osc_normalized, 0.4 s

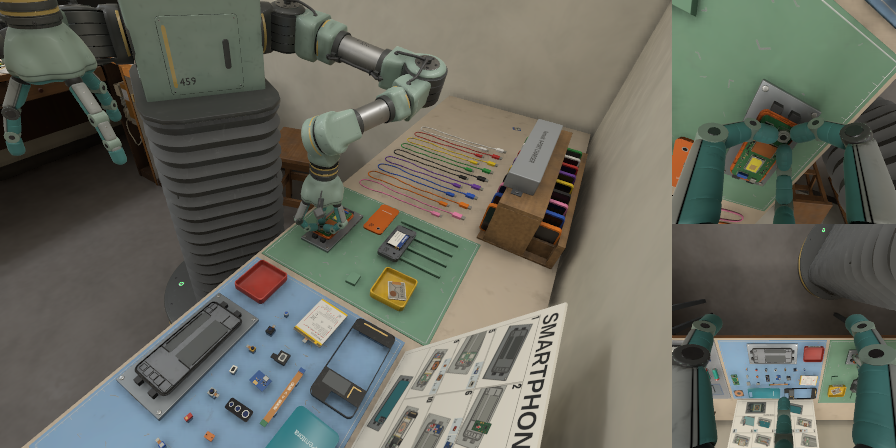R 390 -230 314, 0 0 -100, 0 100 0, 142, tips 0 -82 147, 71 41 147, -71 41 147. L 411 154 24, 0 0 -100, 0 -100 0, 16, tips 0 16 132, 13 -8 132, -15 -8 133. Base. Camera 981 -130 584, -66 38 -65, 45 89 6

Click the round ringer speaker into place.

[0.000, 0.000, 0.000, 0.000, 0.000, 0.000, -1.00, 0.000, 0.000, 0.000, 0.000, 0.000, 0.000, 0.000, 0.000, 0.000, 0.002, 0.000, 0.077, 0.000, 0.000, 0.000, 0.90, 0.000, -0.035, 0.000, -0.036, 0.024, -0.006, 0.025, 0.013, -0.006, 0.000, 0.000, 0.000]
